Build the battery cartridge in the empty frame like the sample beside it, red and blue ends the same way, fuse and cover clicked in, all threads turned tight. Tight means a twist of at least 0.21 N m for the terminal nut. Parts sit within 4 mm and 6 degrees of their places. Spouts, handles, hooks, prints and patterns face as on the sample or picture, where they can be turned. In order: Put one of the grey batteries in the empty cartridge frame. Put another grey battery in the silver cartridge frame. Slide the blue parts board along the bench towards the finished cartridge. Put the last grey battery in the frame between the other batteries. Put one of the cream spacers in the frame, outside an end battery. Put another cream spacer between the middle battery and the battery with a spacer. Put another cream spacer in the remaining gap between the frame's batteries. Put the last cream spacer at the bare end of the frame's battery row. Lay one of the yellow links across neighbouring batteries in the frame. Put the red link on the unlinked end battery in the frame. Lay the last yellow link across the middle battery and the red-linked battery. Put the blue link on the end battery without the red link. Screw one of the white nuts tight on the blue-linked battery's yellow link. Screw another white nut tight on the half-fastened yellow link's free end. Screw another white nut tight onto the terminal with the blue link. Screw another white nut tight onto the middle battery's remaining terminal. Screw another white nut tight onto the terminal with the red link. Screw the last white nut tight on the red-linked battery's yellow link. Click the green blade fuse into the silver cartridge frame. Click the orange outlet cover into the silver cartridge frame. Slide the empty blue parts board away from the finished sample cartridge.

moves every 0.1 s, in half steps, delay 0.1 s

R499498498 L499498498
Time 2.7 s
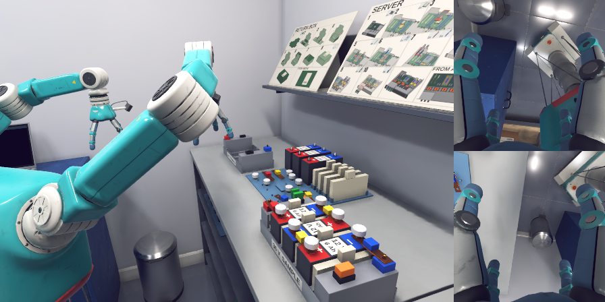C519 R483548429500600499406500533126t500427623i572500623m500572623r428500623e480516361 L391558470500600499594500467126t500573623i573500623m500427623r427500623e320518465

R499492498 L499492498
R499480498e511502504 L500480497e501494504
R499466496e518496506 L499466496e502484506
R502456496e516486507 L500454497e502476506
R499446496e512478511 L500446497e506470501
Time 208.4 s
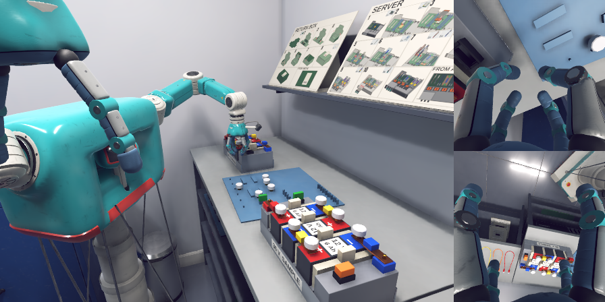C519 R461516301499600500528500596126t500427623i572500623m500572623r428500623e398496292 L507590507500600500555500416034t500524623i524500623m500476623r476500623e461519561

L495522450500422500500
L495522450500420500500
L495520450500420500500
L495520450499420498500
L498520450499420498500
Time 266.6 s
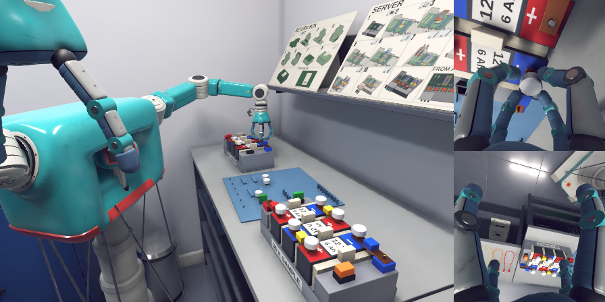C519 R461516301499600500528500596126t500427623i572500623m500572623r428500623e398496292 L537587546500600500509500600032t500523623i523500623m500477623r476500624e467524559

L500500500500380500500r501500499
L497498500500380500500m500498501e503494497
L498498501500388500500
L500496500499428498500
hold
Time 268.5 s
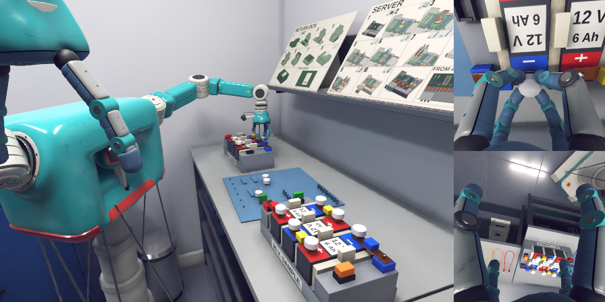C519 R461516301499600500528500596126t500427623i572500623m500572623r428500623e398496292 L537587547500600500416500554020t500517623i515500622m500483623r482500622e467523558

L498498501500586500500i475500483m500529481
L500498500500608500500t500480488i474500482m500530480r527500483
L500498500500612500500r528500483
L499498498500612500500t500479487i473500481m500531479r528500482
L499498498500610500500t500478486i471500479m500533477r530500480
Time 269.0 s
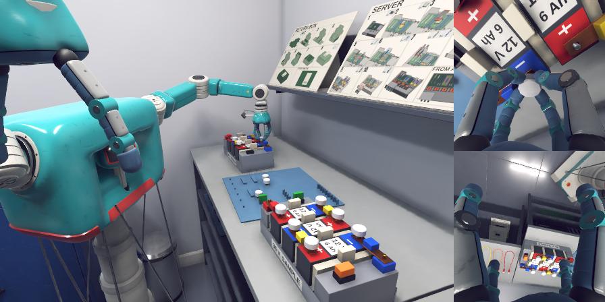C519 R461516301499600500528500596126t500427623i572500623m500572623r428500623e398496292 L537587547500600500473500596020t500516623i515500622m500483623r482500622e467524559

L499498498500610500500t500476484i469500477m500534475r532500478
L499498498500612500500t500475483i467500474m500536472r534500475
L499498498500612500500e502496499
L497498497500612500500
L497498497501612502500
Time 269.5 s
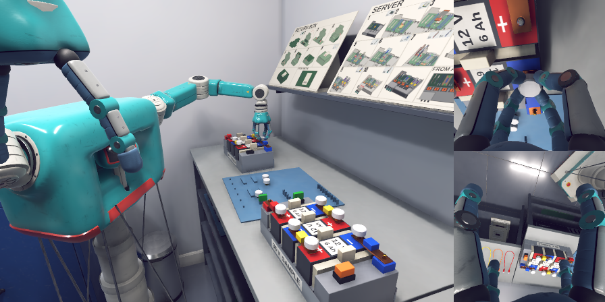C519 R461516302499600500528500596126t500427623i572500623m500572623r428500623e398496292 L537587547500600500568500573019t500516622i515500622m500483623r482500622e467524559

L497498497501612502500
L497498497500612500500
L496498495500612500500
L496496495500612500500
L495498497501612502500
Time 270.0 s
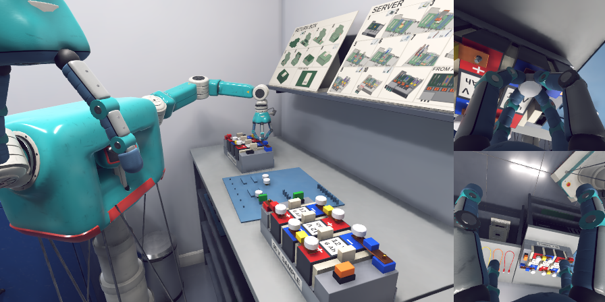C519 R461516302499600500528500596126t500427623i572500623m500572623r428500623e398496292 L538587547500600500598500480019t500516622i515500622m500483623r483500622e467524559

L495498497501612502500
L495496497498612501500
L495496497498612501500
L494496499500612500500
L494496499501612502500e499492498
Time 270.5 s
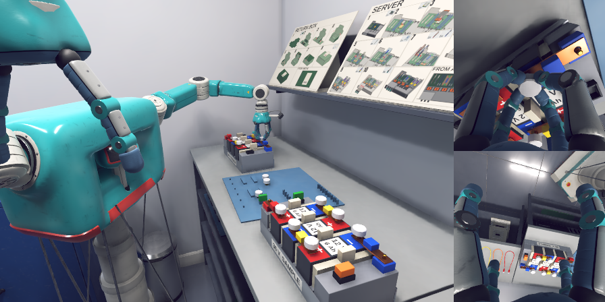C519 R462516302499600500528500596126t500427623i572500623m500572623r428500623e398496292 L538587547500600500534500406019t500516622i515500622m500483623r483500622e467525559

L494496499501610502500
L494496499500610500500
L494496499500612500500
L494496499501612502500
L496496501501612502500
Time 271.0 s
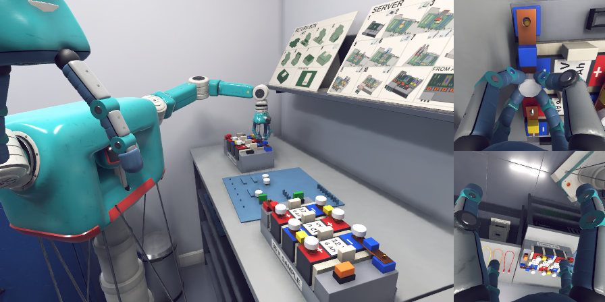C519 R461516301499600500528500596126t500427623i572500623m500572623r428500623e398496292 L538587547501600500438500422019t500516622i515500622m500483623r483500622e467525559

L496496501500612500500
L496496501500604500500
L496496501501566502500
hold
L498496501500504500500
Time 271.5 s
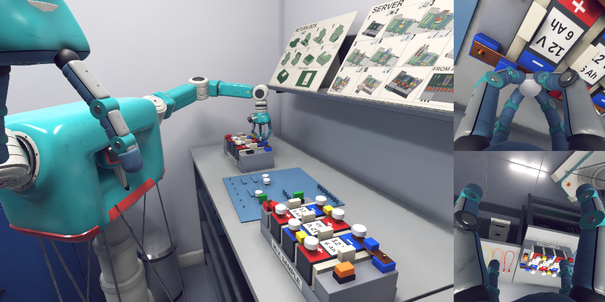C519 R461516301499600500528500596126t500427623i572500623m500572623r428500623e398496292 L537587546500600500400500499019t500516622i515500622m500483623r482500622e467526559

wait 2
Lt500480488i473500482m500529481r527500483
Lt500493496i490500495m500511495r510500495
L497496500500498500500t500501500i501500500m500499500r499500500
L497496500500490500500t500502500i502500500m500498500r498500500
L498498501500450500500t500503500i503500500m500497500r497500500
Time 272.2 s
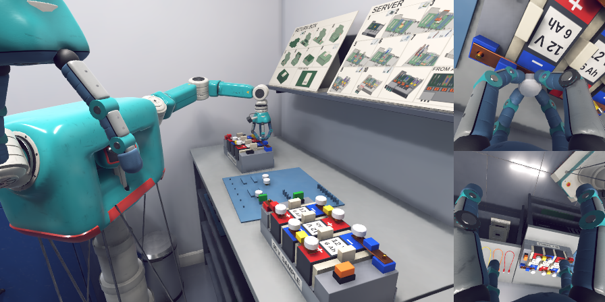C519 R461516301499600500528500596126t500427623i572500623m500572623r428500623e398496292 L537587546500600500400500500023t500518623i517500623m500481623r481500623e467526559

L498498501500408500500t500503500i503500500m500497500r497500500
L498498501500386500500
L497498500499382498500r500500499
L497498500499380498500r501500500
L498496501499380498500t500501500i502500500m500499499r500500501
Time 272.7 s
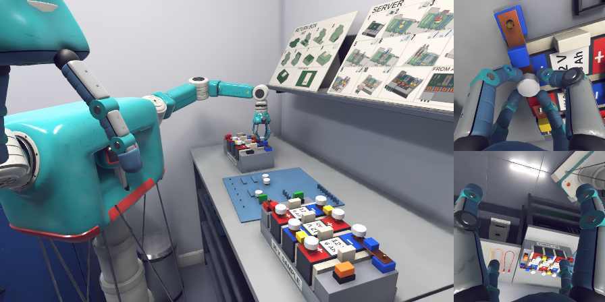C519 R461516301499600500528500596126t500427623i572500623m500572623r428500623e398496292 L537587547500600500437500423029t500521623i520500623m500478624r478500622e467526559

L500496500500380500500r499500501
L500498500500380500500m500499500e505492496
L499498498500380500500t500501500i501500500
L500498500499380498500t500502501
L498498501499380498500t500502501
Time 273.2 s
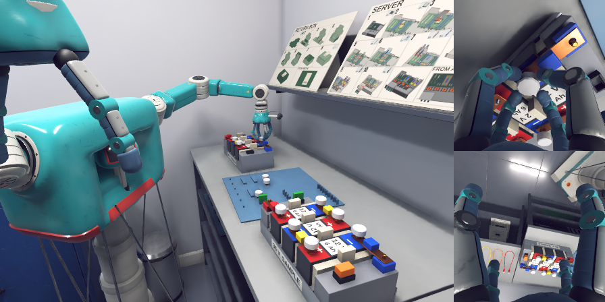C519 R461516301499600500528500596126t500427623i572500623m500572623r428500623e398496292 L537587547500600500540500409030t500521622i522500623m500477623r478500623e467524559

L498498501500380500500t500503501
L499498498500380500500
L499498498502380499500t500501500i501500500
L498496501502380499500
L501498502499380498500
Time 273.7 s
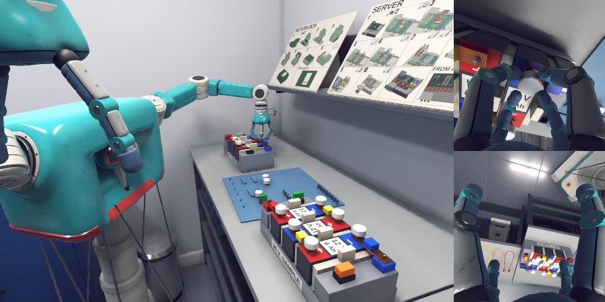C519 R461516301499600500528500596126t500427623i572500623m500572623r428500623e398496292 L536587546499600501600501494033t500523623i522500623m500477623r477500623e467524559

L508500501500380497500
L516500507502378496500t500494499r498500500
L521500514502374496500t500488497
L503500503500376500500t500497499
L493494498500378500500e499492498
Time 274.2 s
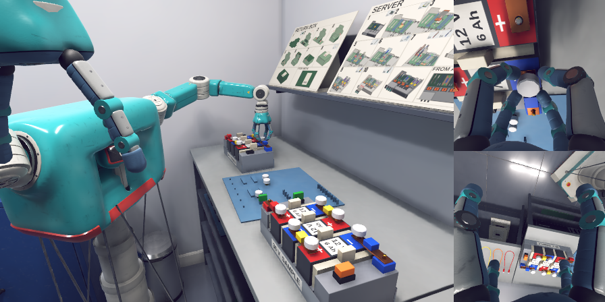C519 R462516302498600500528500596126t500427623i572500623m500572623r428500623e398496292 L538587547500600500551500586032t500522623i523500623m500477623r477500623e467524559

L496496498499380498500
L501498502499380498500
L507500502500378497500r501500500
L515500506502376496500m500499500
L521498514502382496500m500497501r512500498
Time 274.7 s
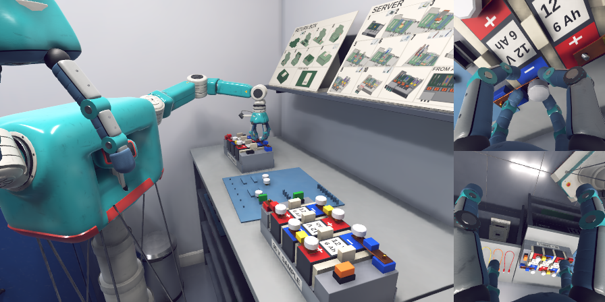C519 R460516301499600500528500596126t500427623i572500623m500572623r428500623e398496292 L535586545500600500447500585029t500523623i523500623m500480622r469500625e466523559

L508504504500426500500r506500499
L496494498r502500499
L493494498500496500500r499500500
Lr499500500
Lt500497500i496500500m500505499r503500500
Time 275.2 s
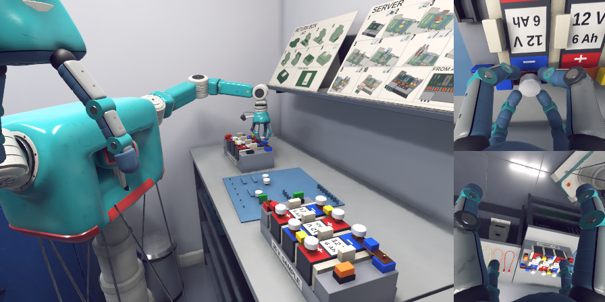C519 R461516301499600500528500596126t500427623i572500623m500572623r428500623e398496292 L537587547500600500416500554032t500523623i523500623m500477623r477500623e467523559

Lt500496500m500506499r504500500
Li496500500m500505500r504500500
Lt500496500i495500500m500504500r504500500
Lt500496500m500499500r499500500
Lt500496500i495500500r499500500
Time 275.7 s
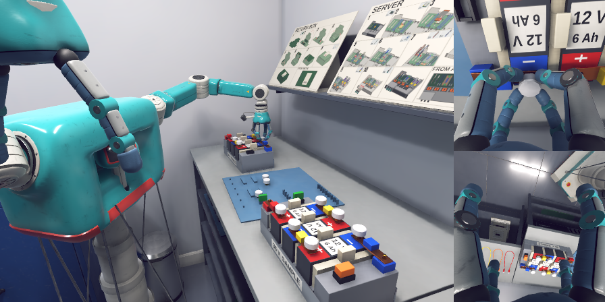C519 R461516301499600500528500596126t500427623i572500623m500572623r428500623e398496292 L537587547500600500416500554024t500518623i518500623m500481623r480500623e467523559

Lt500501500i495500500
Lt500491495i486500493m500516493r516500493
Lt500483490i476500484m500527485r527500485
Li477500485m500525486r525500486
L500498500500506500500t500482490i475500483m500526484r527500484
L500496500500544500500
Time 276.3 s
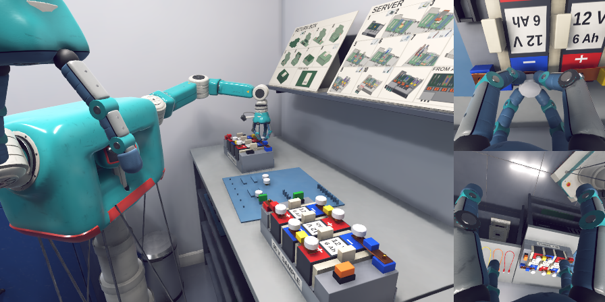C519 R461516301499600500528500596126t500427623i572500623m500572623r428500623e398496292 L537587547500600500416500554020t500516622i515500622m500483622r481500623e467523559

L500496500500586500500
L500496500500608500500t500480488i472500480m500529481r530500481
L500496500500612500500t500478486i470500477m500532478r533500478
L502496499500612500500t500476483i467500473m500535474r536500474
L500496497500612500500e502498499
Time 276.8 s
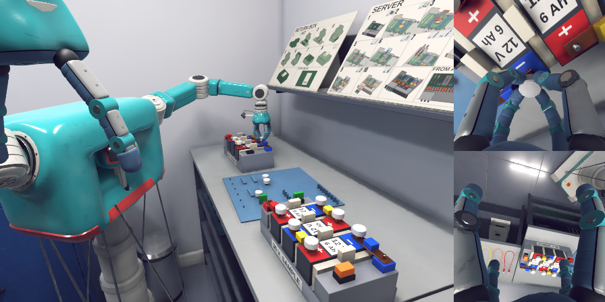C519 R461516302499600500528500596126t500427623i572500623m500572623r428500623e398496292 L537587547500600500473500596019t500516622i514500622m500483622r481500622e467524559

L500496497500612500500t500476484
L499496496500612500500
L499496496500612500500
L499496496498612501500
L498496494500612503500
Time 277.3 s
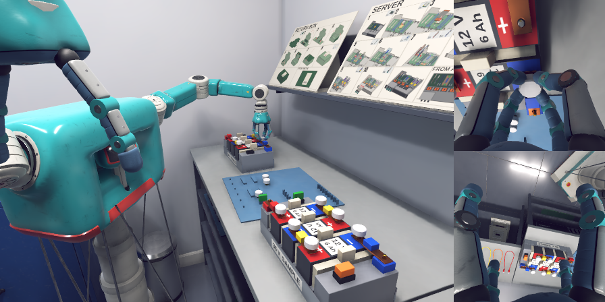C519 R461516302499600500528500596126t500427623i572500623m500572623r428500623e398496292 L537587547500600501568499574019t500515622i514500622m500483622r481500622e467524559

L498496494500612500500
L496496493500612500500
L495496494500612500500
L495496494501614502500e502496499
L495496494501614502500e503494497
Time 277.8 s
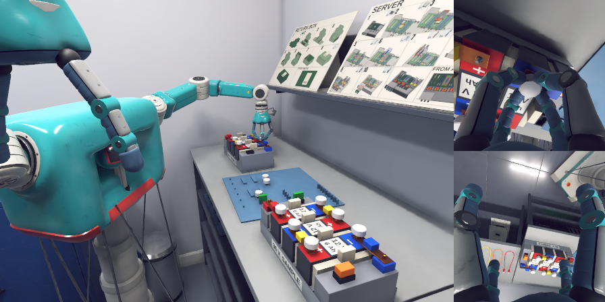C519 R462516302499600500528500596126t500427623i572500623m500572623r428500623e398496292 L538587547501600500598500481019t500515622i514500622m500483622r482500622e467525559

L493496495500612503500i467501473m500534475r535501474
L492496496498612501500
L492496496498612501500i467501473r535501474
L492496496501612502500i467501473r535501474
L492496499501612502500i467501473r535501474
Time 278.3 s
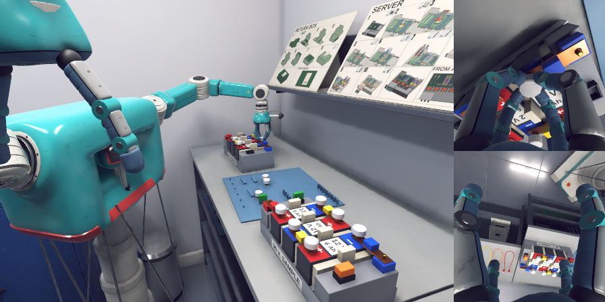C519 R462516302499600500528500596126t500427623i572500623m500572623r428500623e398496292 L538587547501600500534500406019t500515622i515500622m500483622r482500622e467525559

L492496499501612502500i467501473m500535474r535501474
L493496501500612500500i467501473r535501474
L493496501500612500500i467501473r535502474
L493496501501610502500i467502473r535502474
L494496502501610502500i467502473r535502474
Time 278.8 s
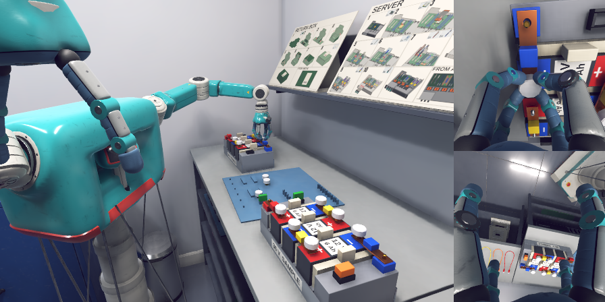C519 R461516301499600500528500596126t500427623i572500623m500572623r428500623e398496292 L538587546501600500437501422019t500515622i514500622m500483622r482500622e467526559

L494496502501612502500i467502473r535502474
L495496504500604500500i467502473r535502474
L497496503500566500500i467502473r535502474
Li467502473r535502474
L497496503500504500500i467502473r535502474
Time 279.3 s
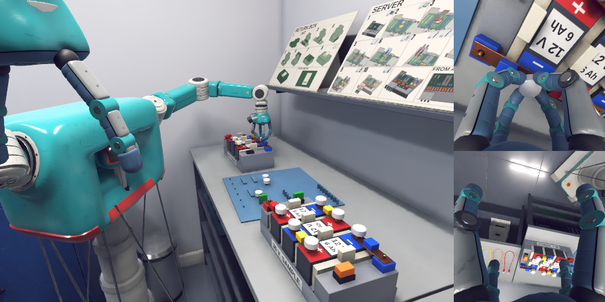C519 R461516301499600500528500596126t500427623i572500623m500572623r428500623e398496292 L537587546501600500400501499019t500515622i514500622m500483622r482500622e466526559

Li467502473r535502474
Lt500477485i467502473r535502474
Lt500482489i473502481m500528482r528502482
Lt500494497i490501495m500511495r511501495
Lt500501500i501500500m500499500r499500500
Lt500502500i502500500m500498500r498500500
L498496501501490502500t500503500i503500500m500497500r497500500
L498496501500450500500t500503500r497500500e503492497
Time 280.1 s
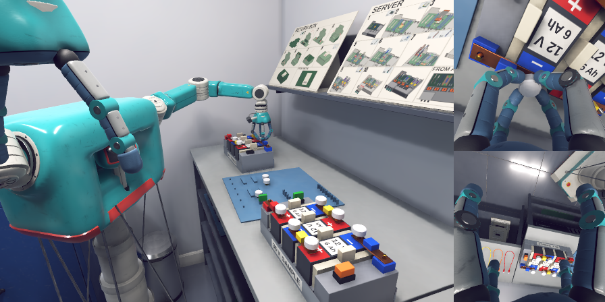C519 R461516301499600500528500596126t500427623i572500623m500572623r428500623e398496292 L537587546501600500400501501023t500517622i517500623m500480623r480500623e466526559

L498498501500408500500r498500500
L498498501499386498500r500500499
L500498500499382498500r501500500
L500498500500380500500i500500499
L499498498500380500500i500500499
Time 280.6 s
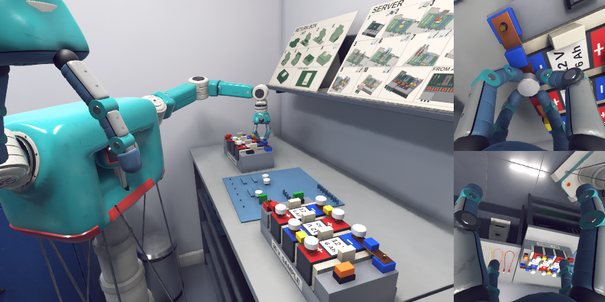C519 R461516301499600500528500596126t500427623i572500623m500572623r428500623e398496292 L537587547500600500428500430028t500520622i519500623m500479623r478500622e467525559

L497498500499380498500
L498496501499380498500
L498496501500380500500
L498498501500380500500
L498498501500380500500
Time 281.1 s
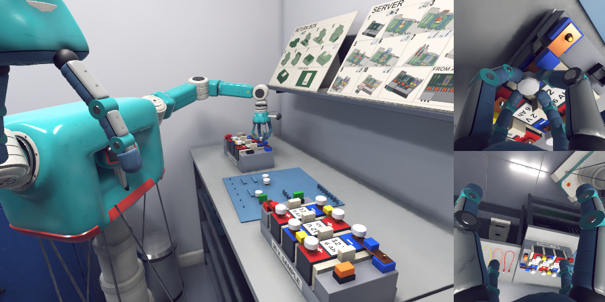C519 R461516301499600500528500596126t500427623i572500623m500572623r428500623e398496292 L537587547500600500530500404028t500520622i520500622m500478623r478500623e467525559

L497498500500380500500e499492498
L499498498500380500500i498500500
L499496498500380497500
L497498500500380497500
L500496500499380498500
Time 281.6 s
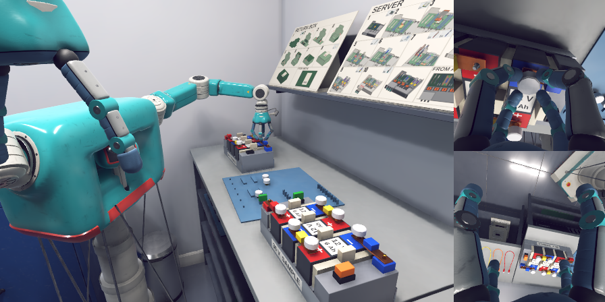C519 R461516301499600500528500596126t500427623i572500623m500572623r428500623e398496292 L537587547500600500599500483028t500520622i520500623m500478623r478500623e467524559

L510498502499378498500t500496498i498500499
L516498507500376497500t500490497i499500500
L504502502500378500500t500493497i501500500
L496496498502380499500t500498500
L496496498500380500500
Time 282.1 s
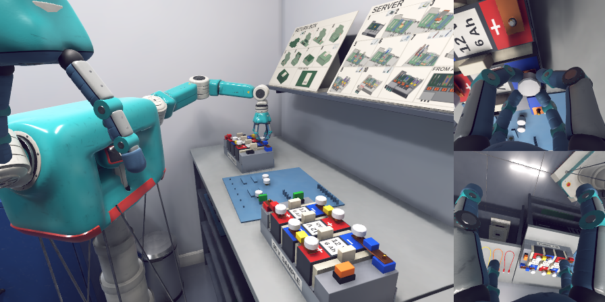C519 R462516302498600500528500596126t500427623i572500623m500572623r428500623e398496292 L538587547500600500560500580027t500519622i519500623m500478623r479500623e467524559

L500498500499380498500
L500498500499380498500e499490498
L497496500500380500500
L497496500500380500500t500500499
L498498501500388500500
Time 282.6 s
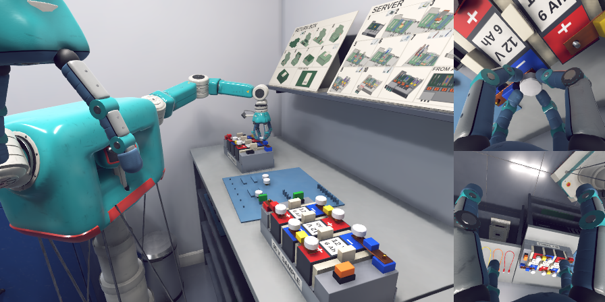C519 R461516301499600500528500596126t500427623i572500623m500572623r428500623e398496292 L537587547500600500456500590027t500520622i520500622m500479623r479500623e467523559

L498498501500428500500
L498498501500472500500
Lt500501501i502500500m500499500r499500500
L500498500t500502501i503500500
Lt500503501m500498500
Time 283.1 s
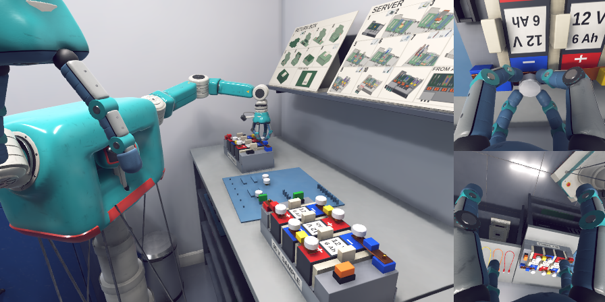C519 R461516301499600500528500596126t500427623i572500623m500572623r428500623e398496292 L537587547500600500416500554029t500521622i521500622m500478623r478500623e467523558

Lt500502501
Lt500497501i497500501m500504501r504500501
Lm500504501
Lt500496500r505500500
Lt500495500i495500500m500506500r501500500
Lt500495500i494500500m500506500r501500499
Lt500500499i494500500m500502499
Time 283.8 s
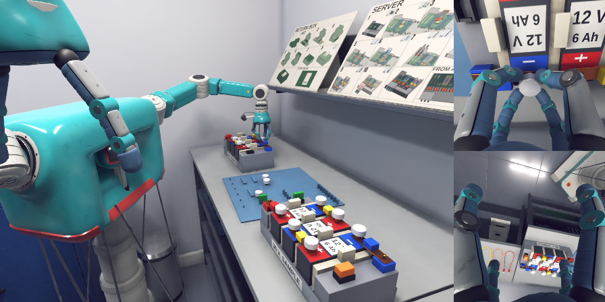C519 R461516301499600500528500596126t500427623i572500623m500572623r428500623e398496292 L537587547500600500416500554024t500518623i519500623m500481624r480500624e467523558

Lt500501499i496500499
Lt500488494i485500492m500518491r517500492
Lt500478489i473500482m500530482r530500483
Lt500478488i473500481m500530481r530500482
L498496501500524500500t500480489
L498498501500568500500t500480488m500530481
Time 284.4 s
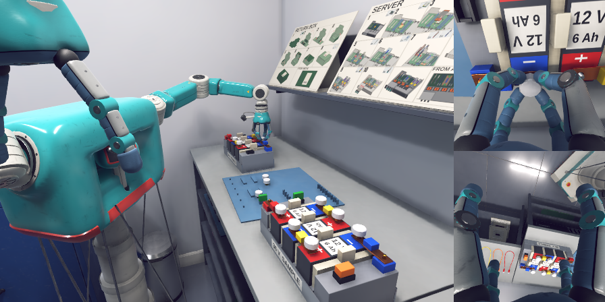C519 R461516301499600500528500596126t500427623i572500623m500572623r428500623e398496292 L537587547500600500417500556019t500516623i514500623m500483623r481500623e467523558

L498498501500598500500t500479488i473500481m500530480r529500482
L500496500500610500500m500531480r530500481
L500496500500612500500t500478487i472500480m500531479r531500480
L499496498500612500500i471500479m500532478
L500496497500612500500t500475484i468500475m500535474r534500476
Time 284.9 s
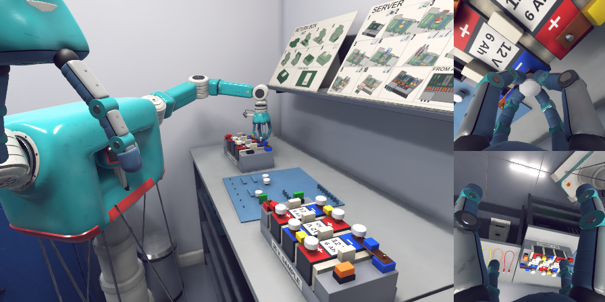C519 R461516302499600500528500596126t500427623i572500623m500572623r428500623e398496292 L537587547500600500493500600019t500516623i514500623m500483623r482500623e467524559

L500496497500612500500t500473482i466500472m500537471r537500473
L499496496500612500500
L499496496500612500500r536500473
L499496496498612501500e503496497
L498496494500612503500
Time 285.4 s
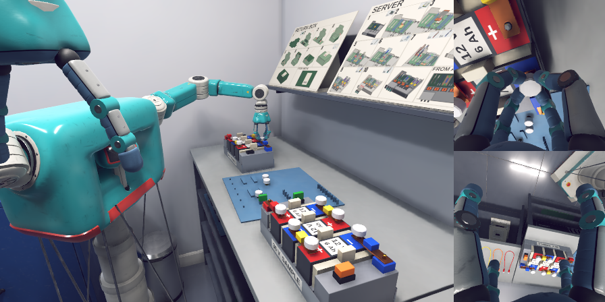C519 R461516302499600500528500596126t500427623i572500623m500572623r428500623e398496292 L537587547500600500582499558019t500516623i514500623m500484623r482500623e466524559

L498496494500612500500
L498496494500612500500
L495496494500612500500
L495496494500612503500
L495496494500612503500
